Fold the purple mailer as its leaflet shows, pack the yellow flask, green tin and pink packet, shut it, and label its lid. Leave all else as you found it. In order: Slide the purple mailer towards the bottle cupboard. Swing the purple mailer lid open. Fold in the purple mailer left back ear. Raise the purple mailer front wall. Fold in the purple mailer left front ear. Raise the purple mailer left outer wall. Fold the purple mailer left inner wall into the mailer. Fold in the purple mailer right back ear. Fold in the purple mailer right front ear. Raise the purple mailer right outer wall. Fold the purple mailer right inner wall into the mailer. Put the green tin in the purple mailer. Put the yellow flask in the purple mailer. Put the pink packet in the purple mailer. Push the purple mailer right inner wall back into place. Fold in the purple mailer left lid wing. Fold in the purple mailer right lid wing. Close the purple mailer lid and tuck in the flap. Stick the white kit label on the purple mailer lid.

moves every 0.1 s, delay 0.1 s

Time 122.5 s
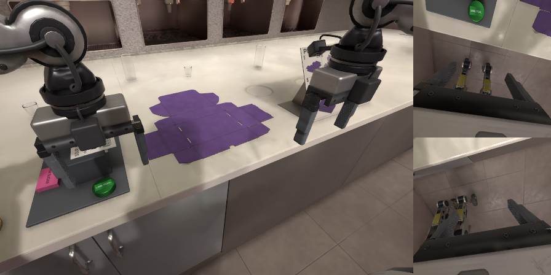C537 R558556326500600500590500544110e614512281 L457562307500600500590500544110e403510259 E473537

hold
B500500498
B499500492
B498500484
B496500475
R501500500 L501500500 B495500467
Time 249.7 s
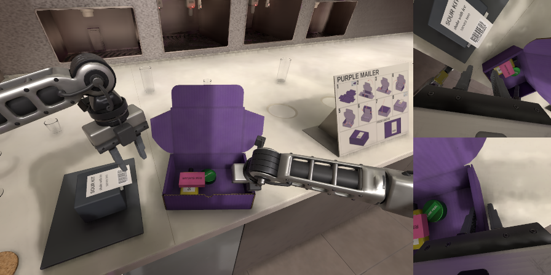C538 R531622348499586552600501500026e594561285 L456583331508600502569493572042e396539285 E499538

R501489493 L500488516495483496500
R501476488500500500509 L500488515495482496500
R501464484 L500487515495482497500
R501460483499501501505 L500487516495483497500
R501465490495505504500 L500488516495483496500
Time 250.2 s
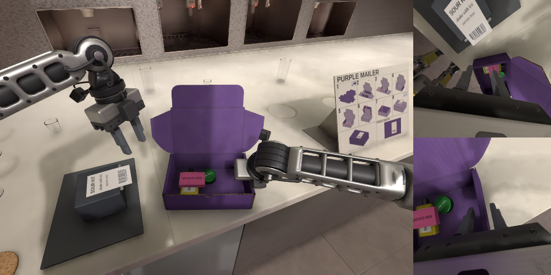C538 R531610342498586551600502500040e597558284 L456576339515599495542498591042e400537289 E499538

R501472498490509508500 L500489516495483496500
R501479504488511510500 L500488516495483496500
R502483506488511510500 L500488516495483496500
R501484507488510510500 L500488516495483496500
R500484507488511510500 L501489517495483496500
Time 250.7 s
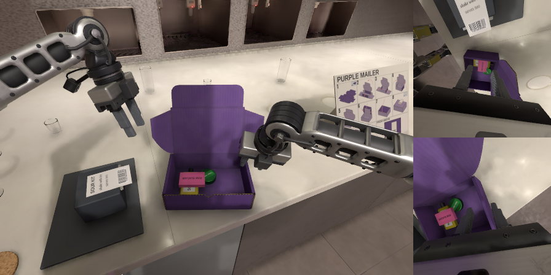C538 R532597343492593536597516482040e599552286 L456570348525596492511505599042e405535292 E499538

R500485507489511510500 L501492518496482496500
R501485507489511510500 L502495519496482496500
R501484507488511510500 L502498521496483496500
R500484507488510510500 L504501524496483496500
R500484507489510509500 L505504525496483496500
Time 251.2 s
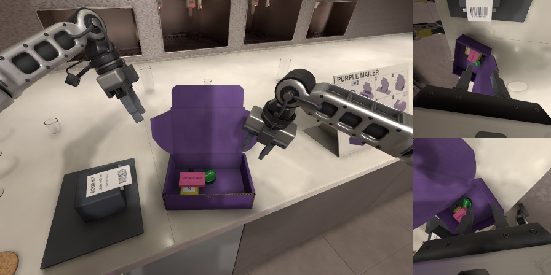C538 R532589346479596518587527458040e597549288 L457567358535593493480515597042e412532296 E499538

R500484507489511509500 L505505524496484497500
R500483507489511510500 L502504515498490498500
R500483508489511510500
R500483508488511510500 L499500501500499500500
R500483508488510510500 L500500500
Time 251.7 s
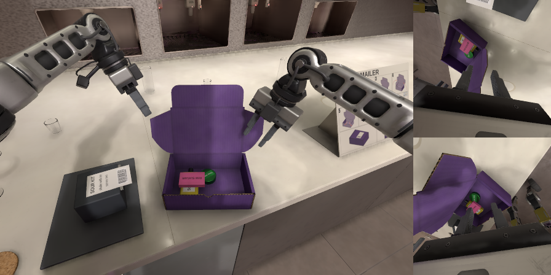C538 R532580350464593504571530436040e594547291 L458568366540592496463520591042e421531299 E499538

R500484508489510510500
R500483508489511510500
R500483508489511509500
R500482508489511510500
R500482508488511510500
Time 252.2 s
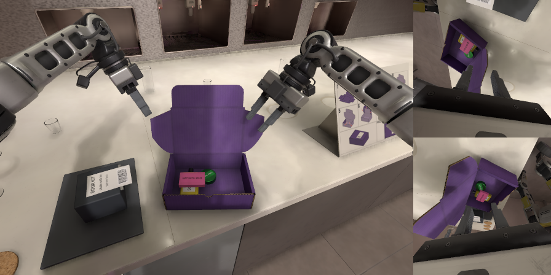C538 R532571354447585494551526418040e589544294 L458568366540592496462520590042e421531299 E499538

R500482509488511510500
R499483509489511510500
R500482509489511510500
R500482509489510509500
R500483510489511509500
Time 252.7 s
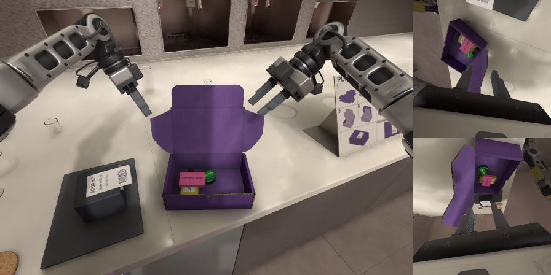C538 R533561359430571490528514405040e585541296 L458568366540592496462520590042e421531299 E499538

R499485511489512510500
R500488513490512510500
R499493514491513510500
R497497516492514510500
R496501518493515509500
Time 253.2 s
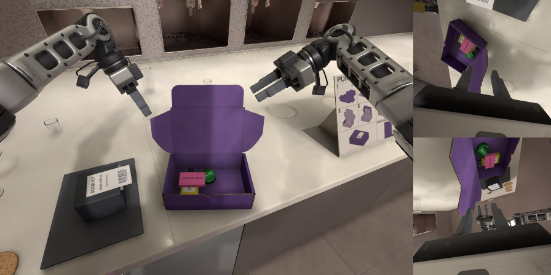C538 R532555366417555495505499400040e582539298 L458568366540592496462520590042e421531299 E499538

R496503519494515509500
R496505519494515509500
R497504518495514508500
R498502511497509505500
hold
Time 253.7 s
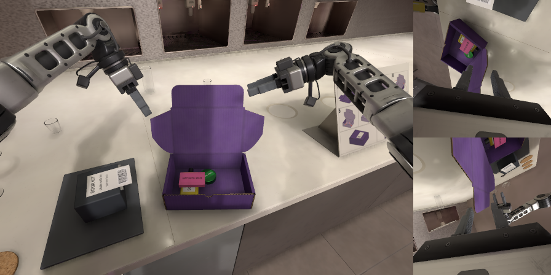C538 R530556375410542513480487403040e582545297 L458568366540592496462520590042e421531299 E499538

R500501500500501500500
R500501500
hold
R498500500500500500497 L501502501500500500496
R490505502498500500497 L504511502500499500500
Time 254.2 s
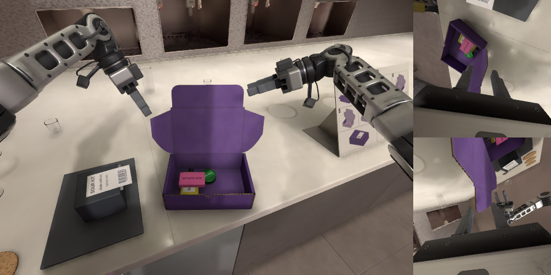C538 R530556376410541514478486403040e583546297 L458568366540592496462520590042e421531299 E499538

R482510505496500501500 L509521503500498500500
R477513507495500501500 L511527504500498500500
R478512506495500501500 L511525505501498500500
R487507503 L507515503
R496502501499500500500
